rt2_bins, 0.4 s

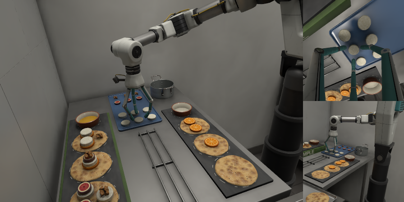R 560 -308 38, 0 0 -100, -90 -44 0, 54, tips 0 -33 199, 29 17 200, -29 17 199. Base. Camera 757 447 499, -30 -84 -45, -93 37 -7

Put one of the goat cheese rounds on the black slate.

0 128 127 115 128 128 128 176 128 128 128 128 128 128 128 128 128 128 128 128
